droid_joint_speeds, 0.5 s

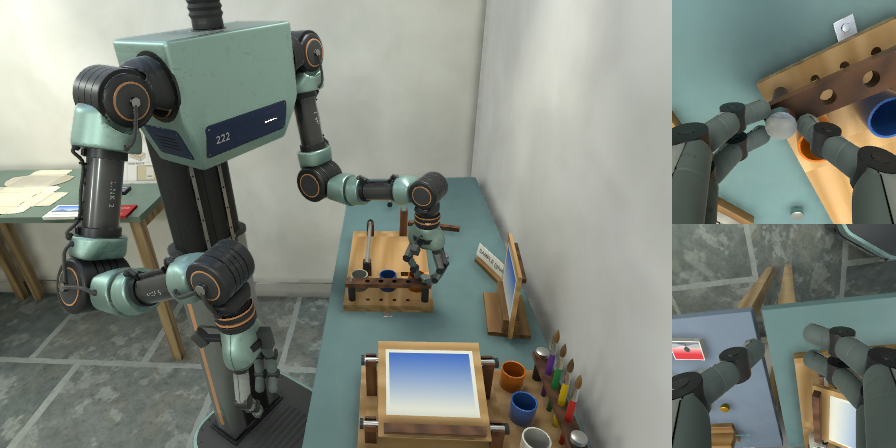R joints -2 26 118 28 -107 -104, 414 -320 192, 11 2 -99, -45 89 -3, 29, tips 0 -24 146, 12 23 146, -12 23 146. L joints 3 -2 100 -2 -103 2, 431 226 100, -1 0 -100, -100 -4 1, 20, tips 0 19 146, 12 -19 147, -12 -18 147. Torso joints 865. Base. Camera 832 -629 767, -54 69 -48, 81 59 -6

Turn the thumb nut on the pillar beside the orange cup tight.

[0.00, 0.00, 0.00, 0.00, 0.00, 0.00, 0.77, 0.000, 0.000, 0.000, 0.000, 0.000, 0.000, 0.000, 0.000, 0.000, 0.00, 0.00, 0.00, 0.00, 0.01, 0.63, 0.78, 0.000, 0.006, 0.000, 0.000, -0.006, 0.000, 0.000, -0.006, 0.000, 0.000, 0.000, 0.000, 0.000]
